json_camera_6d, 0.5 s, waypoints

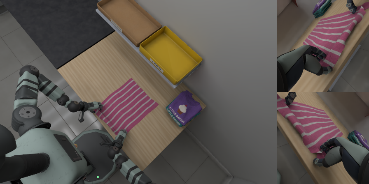R -129 297 1086, -17 22 96, 53 -80 27, 38, tips 13 14 104, 18 64 105, 3 65 105, -11 65 102. L -294 132 1131, 3 42 91, -89 42 -16, 38, tips 13 -14 104, 18 -64 106, 3 -65 105, -11 -65 102. Base. Camera 1963, 6 -32 -95
{"right": {"position": [-0.129, 0.297, 1.086], "rotation": [-0.829, -0.559, -0.017, 0.534, -0.800, 0.274], "gripper": 0.038, "thumb": [0.013, 0.014, 0.104], "index": [0.018, 0.064, 0.105], "middle": [0.003, 0.065, 0.105], "ring": [-0.011, 0.065, 0.102]}, "left": {"position": [-0.294, 0.132, 1.131], "rotation": [0.452, 0.803, -0.387, -0.891, 0.424, -0.161], "gripper": 0.038, "thumb": [0.013, -0.014, 0.104], "index": [0.018, -0.064, 0.106], "middle": [0.003, -0.065, 0.105], "ring": [-0.011, -0.065, 0.102]}, "base": [0.000, 0.000, 0.000]}

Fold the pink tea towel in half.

{"right": {"position": [-0.131, 0.299, 1.091], "rotation": [-0.829, -0.559, -0.017, 0.534, -0.800, 0.274], "gripper": 0.038, "thumb": [0.013, 0.014, 0.104], "index": [0.018, 0.064, 0.105], "middle": [0.003, 0.065, 0.105], "ring": [-0.011, 0.065, 0.102]}, "left": {"position": [-0.293, 0.134, 1.137], "rotation": [0.451, 0.804, -0.388, -0.892, 0.423, -0.161], "gripper": 0.038, "thumb": [0.013, -0.014, 0.104], "index": [0.018, -0.065, 0.106], "middle": [0.003, -0.065, 0.105], "ring": [-0.011, -0.065, 0.102]}, "base": [0.000, 0.000, 0.000]}
